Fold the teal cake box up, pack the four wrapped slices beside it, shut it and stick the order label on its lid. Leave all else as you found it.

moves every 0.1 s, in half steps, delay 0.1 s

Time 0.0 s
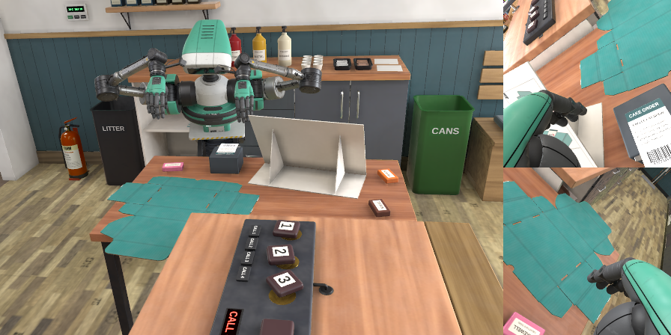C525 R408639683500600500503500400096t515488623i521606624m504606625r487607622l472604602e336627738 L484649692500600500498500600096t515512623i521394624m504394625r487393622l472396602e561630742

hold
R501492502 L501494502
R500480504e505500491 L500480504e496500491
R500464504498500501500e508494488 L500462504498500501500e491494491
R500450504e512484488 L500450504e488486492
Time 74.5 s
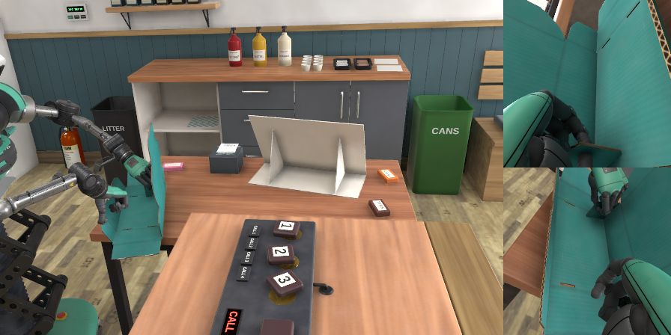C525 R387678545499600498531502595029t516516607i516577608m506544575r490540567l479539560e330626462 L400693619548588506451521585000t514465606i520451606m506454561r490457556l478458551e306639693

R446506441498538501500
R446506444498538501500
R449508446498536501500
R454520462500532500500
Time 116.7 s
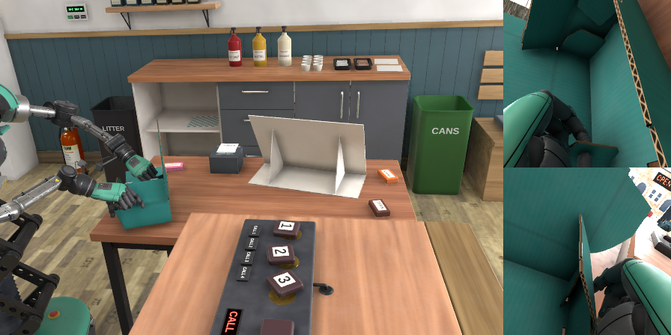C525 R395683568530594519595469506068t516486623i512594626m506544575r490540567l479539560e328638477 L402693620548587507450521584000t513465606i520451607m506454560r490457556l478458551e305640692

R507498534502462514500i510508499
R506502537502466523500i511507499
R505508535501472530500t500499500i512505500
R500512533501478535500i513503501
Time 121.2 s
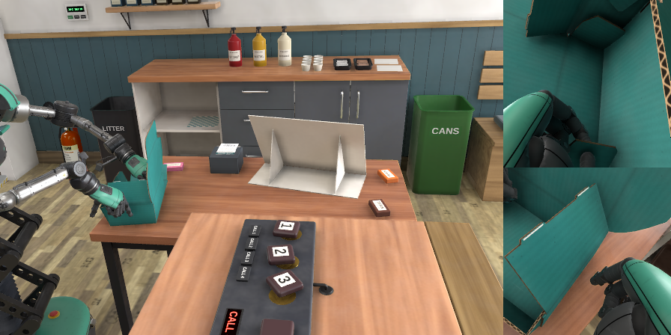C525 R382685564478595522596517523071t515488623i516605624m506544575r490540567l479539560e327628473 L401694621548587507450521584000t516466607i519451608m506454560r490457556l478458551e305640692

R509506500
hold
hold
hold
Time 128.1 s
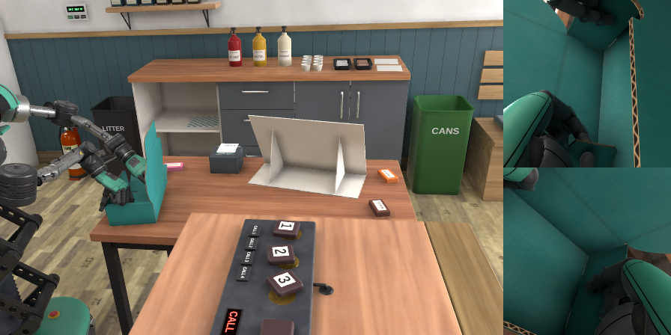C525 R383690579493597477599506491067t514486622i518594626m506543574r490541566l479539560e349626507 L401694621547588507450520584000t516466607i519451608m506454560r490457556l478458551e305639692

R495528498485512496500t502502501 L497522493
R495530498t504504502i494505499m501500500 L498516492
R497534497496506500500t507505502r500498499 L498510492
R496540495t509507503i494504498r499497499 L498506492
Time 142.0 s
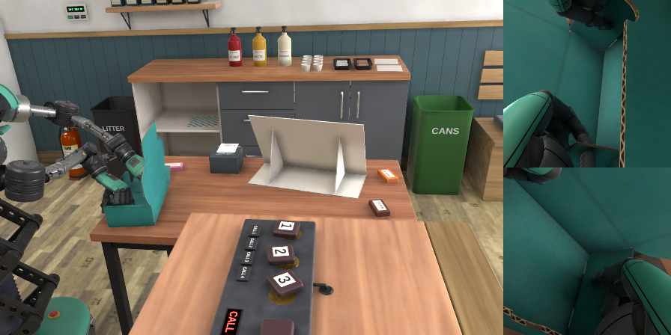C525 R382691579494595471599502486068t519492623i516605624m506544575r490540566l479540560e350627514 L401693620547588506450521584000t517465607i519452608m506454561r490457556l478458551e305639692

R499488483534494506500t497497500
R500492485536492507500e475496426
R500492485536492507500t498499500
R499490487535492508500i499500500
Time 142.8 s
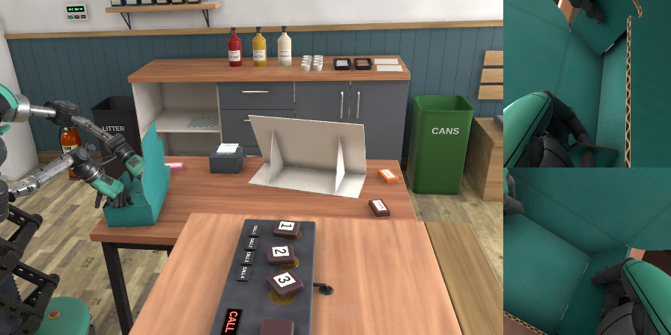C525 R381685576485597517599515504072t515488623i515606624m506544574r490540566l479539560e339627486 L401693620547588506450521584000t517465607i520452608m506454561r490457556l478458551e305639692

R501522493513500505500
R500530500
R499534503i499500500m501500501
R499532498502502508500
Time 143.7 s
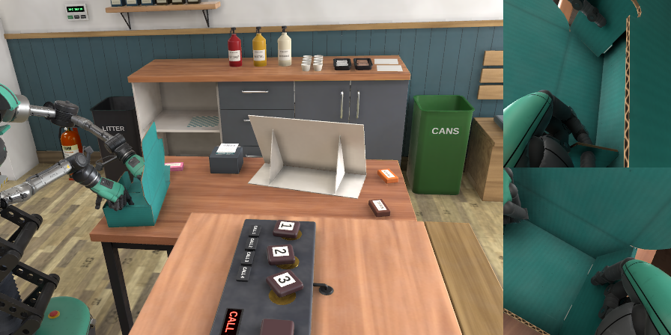C525 R381686577485596525599514508071t515488623i515605624m506543574r490540566l479539560e336628482 L401693620547588506450521584000t517465607i520452608m506454561r490457556l478458551e305639692

hold
Rm500502502
R501522493499504507500
R501524493488506508500
R503524497476510505500
R503524497469512503500e532494547
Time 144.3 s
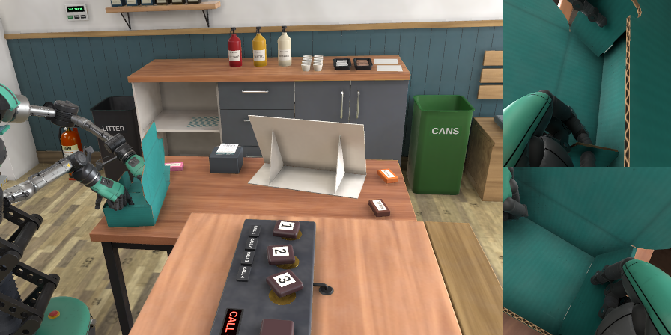C525 R381687577485597519599514505071t515488623i516606624m506544574r490540567l479539560e337628484 L401693620547588506450521584000t517465607i520452608m506454561r490457556l478458551e305639692

R503524497467512504500
R505522496466512502500i499500500r500500499
R504522494465514501500
R504520494467514500500
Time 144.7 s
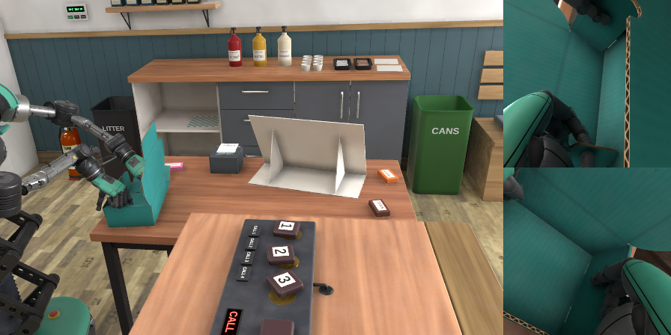C525 R381688577489599496599511495071t515488623i516605624m506544575r490540566l479539560e344627495 L401693620547588506450521584000t517465607i520452608m506454561r490457556l478458551e305639692

R504520494468514497500
R501518493470516496500i498502499
R501514493472518495500
R501512493480514496500m501500500r499500500
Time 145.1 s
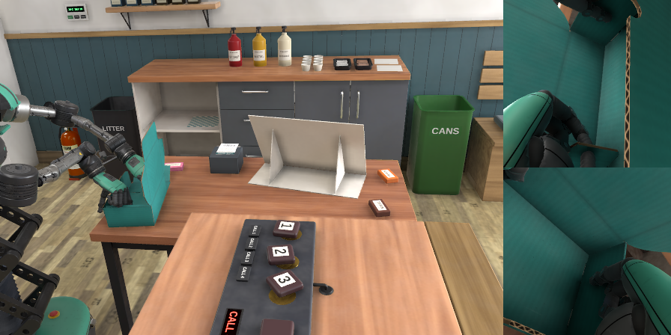C525 R381690577492596475599504485071t515488623i517604624m506545576r490540566l479539560e348627507 L401693620547588506450521584000t517465607i520452608m506454561r490457556l478458551e305639692

Ri496503498
R500508491498506501500
Rm500499499
hold
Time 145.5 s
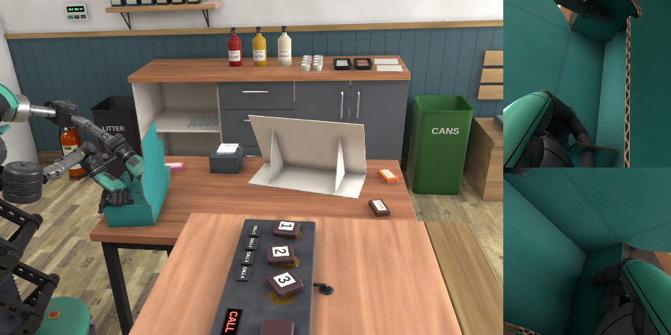C525 R381690577493595470598501482072t515488623i518604624m506545576r490540566l479539560e349627512 L401693620547588506450521584000t517465607i520452608m506454561r490457556l478458551e305639692

R502510490498506501500i494503498m500498498
Rr500500499
Ri493502498
Ri493500499
Ri492498499
R500512491i492497500
R500516491i492495501r500499500
R500520491t501500500i492493501 L500524500
R500524491i491491501 L500516500
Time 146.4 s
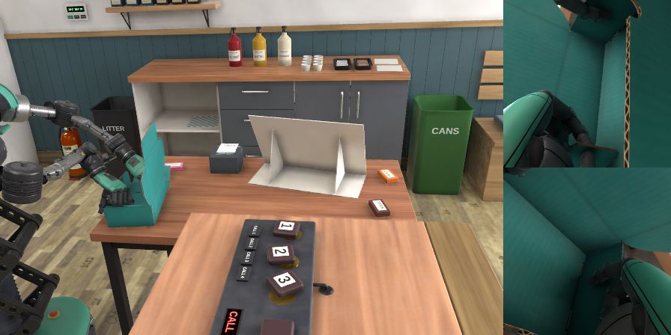C525 R382690577494595470598501482071t515488623i518604624m506543574r490540565l479539560e349627512 L401693620547588506450521584000t517465607i520452608m506454561r490457556l478458551e305639692

R500528491i491491501r500500501e500506504 L502510499
R498534490i491490501e501506506 L501504497
R498538490t501502500i490489501r499500502
R498542490t501504500i490489501m500501501 L503504497
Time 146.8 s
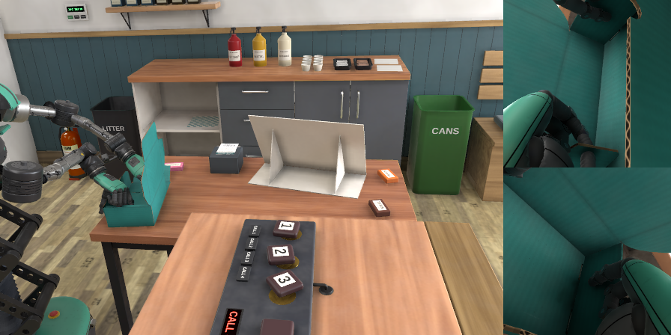C525 R382690577496595470598499482070t515487622i518602625m506543574r491540565l479539560e350627512 L401693621546588507450520584000t517465607i520452608m506454561r490457556l478458551e305639692

Rt502504501i490489501
Ri489489501
Rr498500503
Rr498500504
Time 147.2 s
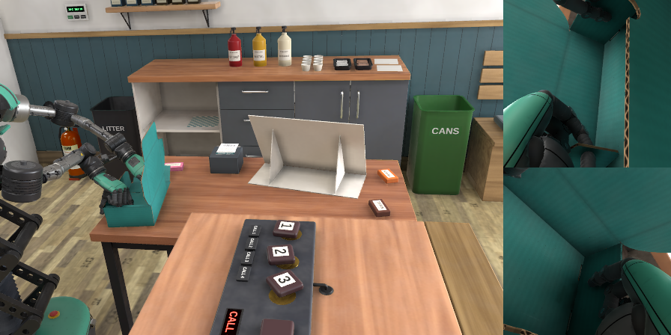C525 R382690577497595470598498482067t515490623i518601625m506543574r491540564l479539560e350627512 L401693621546588507450520584000t517465607i520452608m506454561r490457556l478458551e305639692

Ri488489500
hold
Rr498501505
Ri487489500
Rm500501501
Ri486489500
Rr498501505
Rt500501500i485488500r498501506
hold
hold
Ri484488499r499501506l500500499
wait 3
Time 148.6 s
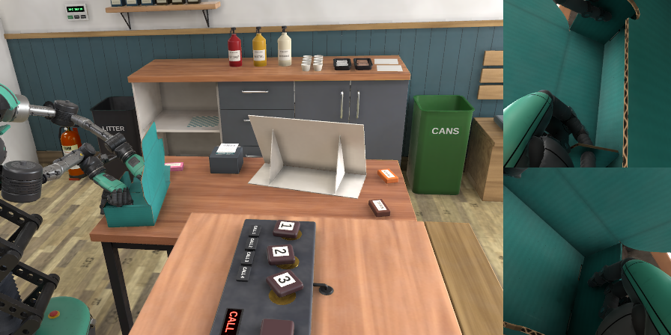C525 R382690577497596470598497482065t516492623i518601625m506544574r490540565l479539559e350627512 L401693621546588507450520584000t517465607i520452608m506454561r490457556l478458551e305639692

Ri484488499
Rr498501507
hold
hold
Rr499502507
hold
hold
hold
hold
hold
Rr498502506
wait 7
R498542492503506512500r498503506
R498540492508506512500
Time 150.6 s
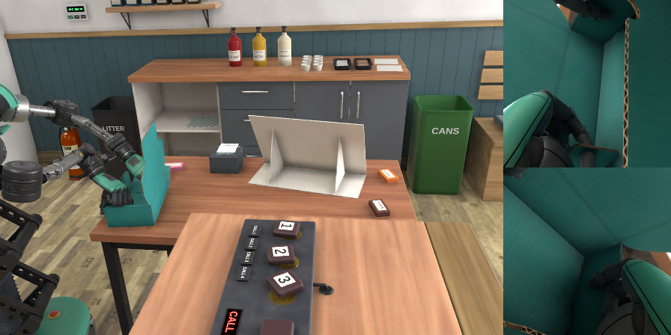C525 R382690577497596471598497482065t516492623i517601625m506544575r490540565l479539559e350627512 L401693621546588507450520584000t517465607i520452608m506454561r490457556l478458551e305639692

R498540492509506511500
R498542492509506511500t500498500m501500500r499502507
R498542492509506511500t499496500
R498544492506506513500
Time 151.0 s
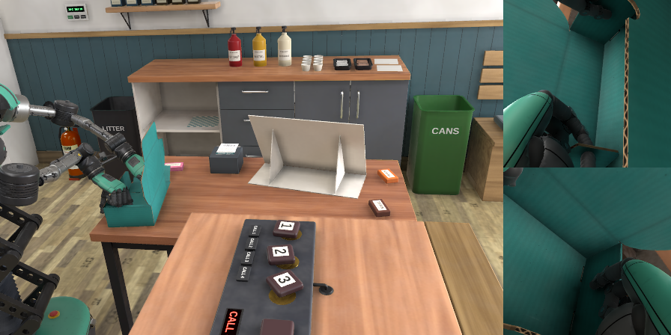C525 R382690577497598479598499482065t516491623i514599625m506544575r490540565l479539559e349627508 L401693621546588507450520584000t517465607i520452608m506454561r490457556l478458551e305639692

Rt500498500
hold
Ri490491500
hold
Ri491491500m500500499
Rt501502501
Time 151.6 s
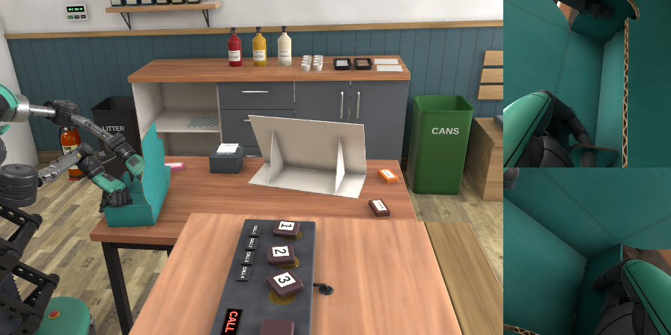C525 R382690578497598481598499482069t515487623i513598625m507544575r490540565l479539559e348627507 L401693621546588507450520585000t517465607i520452608m506454561r490457556l478458551e305639692

Ri492492500m499500499
Rm499500500
Rt501503501i493492500
R499546489501504513500
Ri494493500
Rr499501507
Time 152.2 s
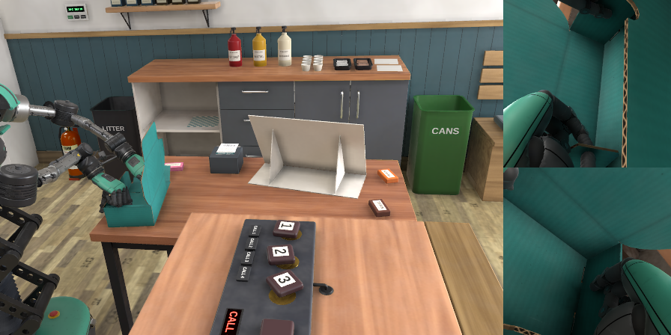C525 R382690578498598481598499482067t515488623i513597626m506544574r490540565l479539559e348627507 L401693621546588507450520585000t517465607i520452608m506454561r490457556l478458551e305639692

hold
Ri495494500
Rr499502507
Rt500501500i496495500m501500501
hold
Ri497495500
R498546492501504513500i497495501
hold
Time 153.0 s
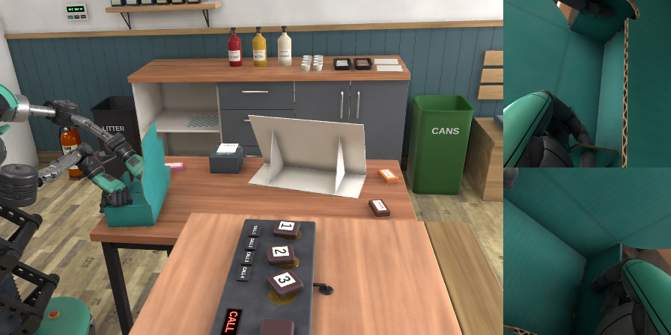C525 R382690577497598480598499481066t515489623i513596626m506544575r490539566l479539559e348628507 L401693621546588507450520585000t517465607i520452608m506454561r490457556l478458551e305639692

Rt500499500i498496501
Ri498497500
Ri498498500
Ri499500500
Ri499501499
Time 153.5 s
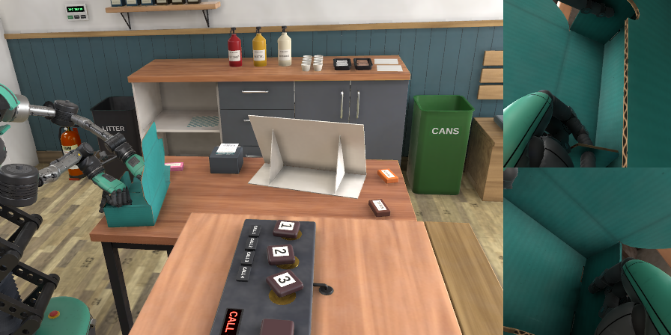C525 R382690577497598480598499480067t515487623i513594626m506544575r490540566l479539559e349628508 L401693621546588507450520584000t517465607i520452608m506454561r490457556l478458551e305639692

Ri499502499m500499500
Rt501501500i500503499
Ri500504499
Rt501501500m500500499
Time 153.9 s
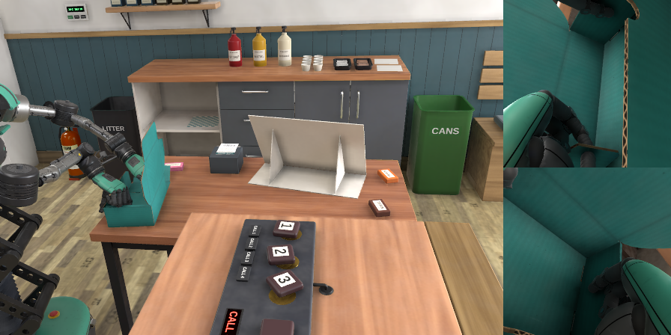C525 R382690577496598480598499480066t515487623i514594626m506543575r490540566l479539559e349628508 L401693621546588507450520584000t517465607i520452608m506454561r490457556l478458551e305639692

Ri500504499r499503506
hold
hold
Ri500502500r500502506
Ri500501500
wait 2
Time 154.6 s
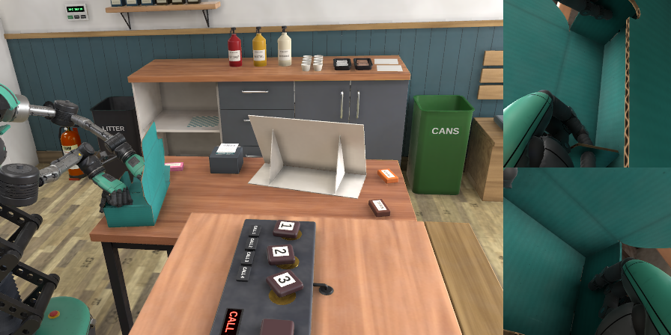C525 R382690577496598479598499480067t516488623i515597626m506543574r490540565l479539559e349628508 L401693621546588507450520584000t517465607i520452608m506454561r490457556l478458551e305639692

Rt499500500
Rt500506502i500494501r500501503
Ri500491499r500500501
Rt500513503i500489499
Rt501527503i501484501m500500498r499500499l500500498
Rt501540501i502473500m500500497r499500497
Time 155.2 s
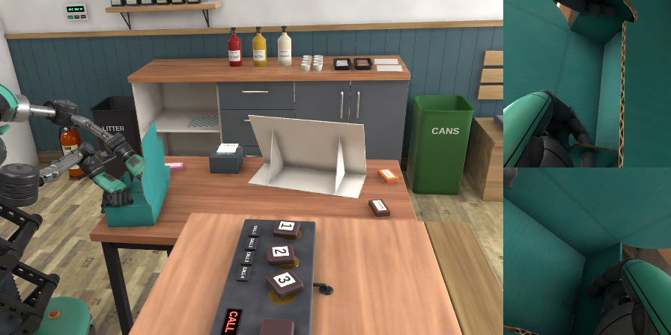C525 R382690577496598479598500480055t515494625i515587625m506543574r491540564l479539559e349628508 L401693621546588507450520584000t517465607i520452608m506454561r490457556l478458551e305639692

Rt501539498i502472498m500500497l501500497
Rt501534495i502477495m500500497r500500497l501501497
Rt501533494i501488495m500500497r500500497
Ri500496498m500500497r500500497l500500498
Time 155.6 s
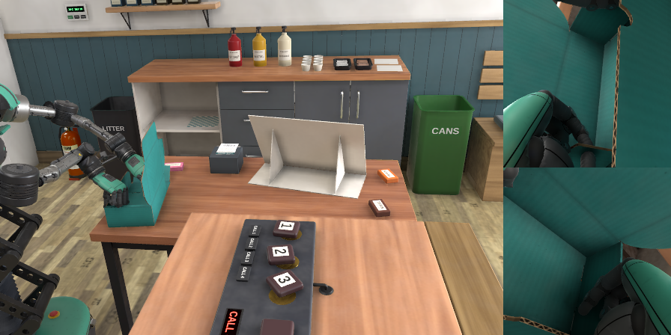C525 R382690577496598479598500481025t516510626i518556623m506543570r490543564l479540556e349628508 L401693621546588507450520584000t517465607i520452608m506454561r490457556l478458551e305639692

Ri500501500m500500497r499500497l500500498
Rm500500497r499500497l500500498
Rt501529495i500502501m500500497r499500497l500501498
R500544491t501528495i500502501m500500497r500500497l500501498
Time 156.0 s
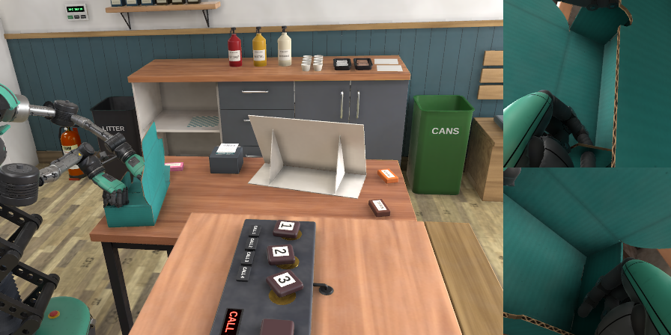C525 R382690577496598479598500481023t516511626i518555622m506543566r490545563l479540553e349628508 L401693621546588507450520584000t517465607i520452608m506455561r490457556l478458551e305639692

Rt501527495i500503500m500501498r500500497
Rt501526495i500502500m500501498
Rl500501499
Rt501526496i499501501m500501499
Rt501525497i499502501
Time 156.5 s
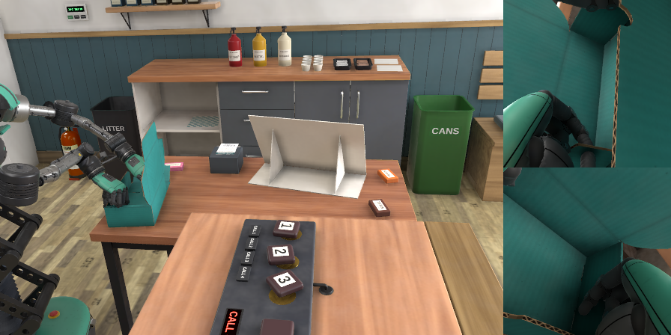C525 R382690577496598478598500481026t516511625i517559623m506545563r490546562l479542551e349628509 L401693621546588507450520584000t517465607i520452608m506454561r490457556l478458551e305639692

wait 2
Rt502528495i501497497
hold
Rt501528495
Ri499502500
Rt501526495i499504501
Rt501525496
Rt501524496i500503501
Rt501523497i500502501
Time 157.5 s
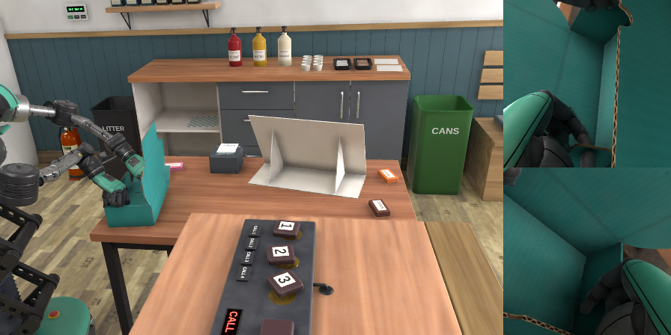C525 R382690577496598478598500481027t516511625i517560621m506545563r490546562l479542551e349628509 L401693621546588507450520584000t517465607i520452608m506454561r490457556l478458551e305639692

Ri500502501
hold
Rt501523497i500501500
hold
hold
hold
hold
hold
hold
hold
Rt501523497
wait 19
Ri503505503
Ri504515503
Ri503515503
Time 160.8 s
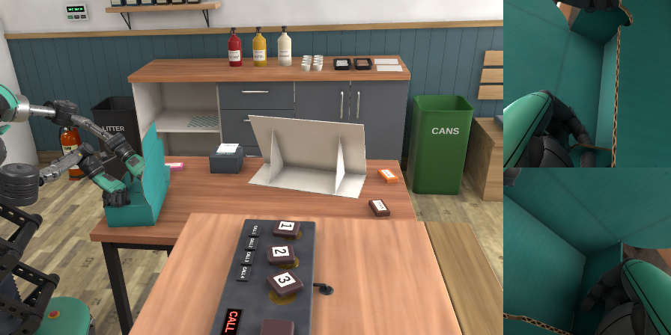C525 R382690577496598478598499481029t516510625i517564623m506545563r490546562l479542551e349628509 L401693621546588507450520584000t517465607i520452608m506454561r490457556l478458551e305639692

Ri501515502
Ri500515500
Ri501515500
Ri501513499
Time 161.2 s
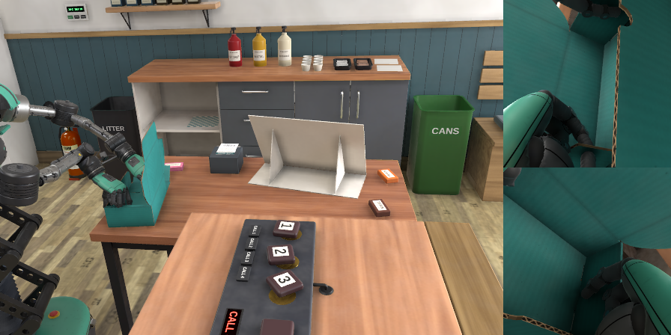C525 R382690577496598478598499481039t516510625i520583626m506545563r490546562l479542551e349628509 L401693621546588507450520584000t517465607i520452608m506454561r490457556l478458551e305639692

Ri501508500
hold
hold
hold
R498544490498502510500
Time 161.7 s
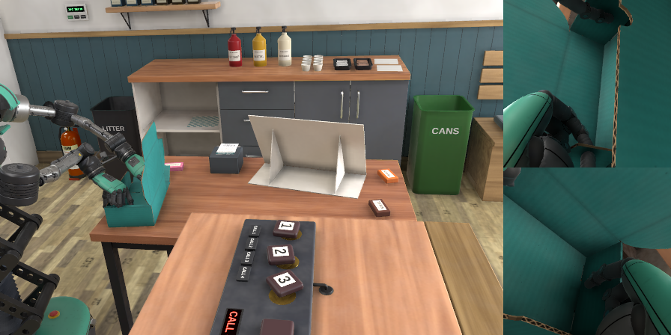C525 R382690577496598478598499481046t516510625i521596626m506545563r490546562l479542551e349628509 L401693621546588507450520584000t517465607i520452608m506454561r490457556l478458551e305639692

R498546490492502510500
R499548489489504509500
R499548489489502509500
R499548489486502508500
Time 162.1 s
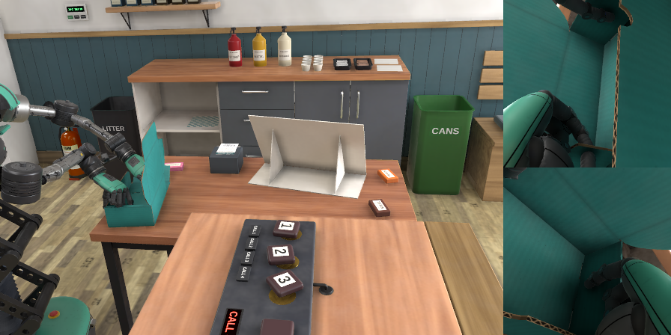C525 R382691577496596471598498480045t517510625i521596626m506545563r490547562l479542551e349628512 L401693621546588507450520584000t517465607i520452608m506455561r490457556l478458551e305639692

R499548489488500508500
hold
R500546491498500505500
R500546491498500505500
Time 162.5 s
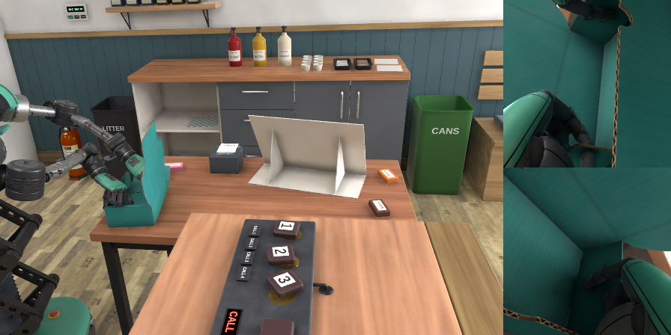C525 R382691576494593464598498479045t518511625i522596626m506545563r490547562l479542551e350628515 L401693621546588507450520584000t517465607i520452608m506455561r490457556l478458551e305639692

Ri499501499
Ri498502499
R500542491496504506500i497503498 L505506496
R500538491494508507500i496504498 L505510496
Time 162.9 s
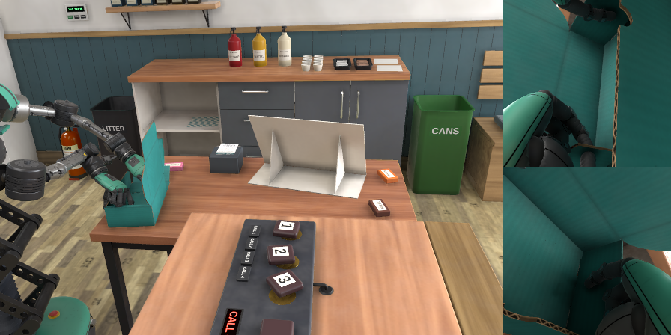C525 R382691576494593464598498479045t518511625i522596625m506545563r490547562l479542551e350628516 L401693621546588507450520584000t517465607i520452608m506455561r490457556l478458551e305639692

R503532492494510507500i496504499 L505514496
R503526492494512505500i494503500 L504518498
R505522491 L504522498
R507516490495506503500 L502526499499500503500
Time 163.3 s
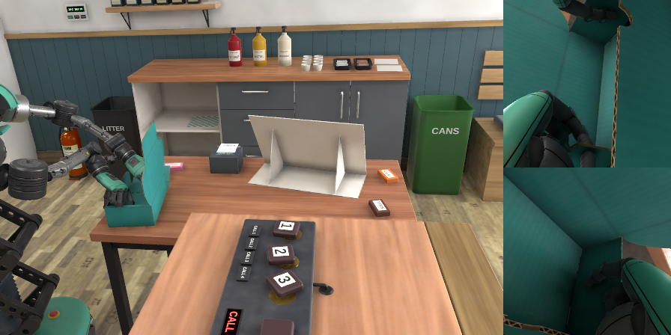C525 R381691576491592462596499474045t516512625i523598625m506545563r490548563l479542551e350628518 L401693621547588506450520584000t517465607i520452608m506454561r490457556l478458551e305639692

hold
L502526499
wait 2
R507520490 L502522499
R504526489497506503500 L502518499
R504530489 L502512499
R501534488498508505500 L502508499
